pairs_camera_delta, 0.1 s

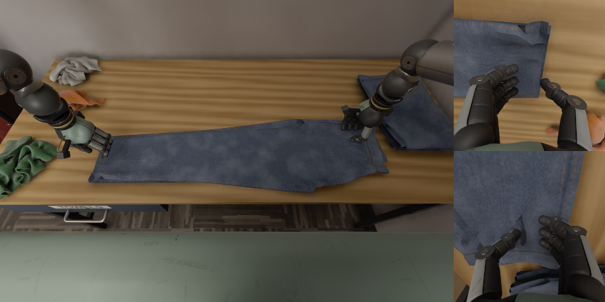R 462 -68 742, -1 50 87, 1 -87 50, 30, tips 0 -24 145, 23 24 147, 0 24 147, -23 24 147. L -430 -5 664, 0 49 87, -100 0 0, 37, tips 0 28 145, 23 -26 146, 0 -27 146, -23 -27 146. Base. Head 0 60. Camera 1429, 0 -49 -87

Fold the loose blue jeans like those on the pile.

R: position x=-4 y=+4 z=-3 rotation rx=-0.1 ry=-0.2 rz=-0.4 grip=+23 thumb thumb_x=+0 thumb_y=-13 thumb_z=+0 index index_x=+0 index_y=+11 index_z=-1 middle middle_x=+0 middle_y=+11 middle_z=-1 ring ring_x=+0 ring_y=+11 ring_z=-1 | L: position x=+0 y=+0 z=+0 grip=+1 thumb thumb_x=+0 thumb_y=+0 thumb_z=+0 index index_x=+0 index_y=-1 index_z=+0 middle middle_x=+0 middle_y=+0 middle_z=+0 ring ring_x=+0 ring_y=+0 ring_z=+0 | base forward=+0 left=+0 turn_left=+0.0
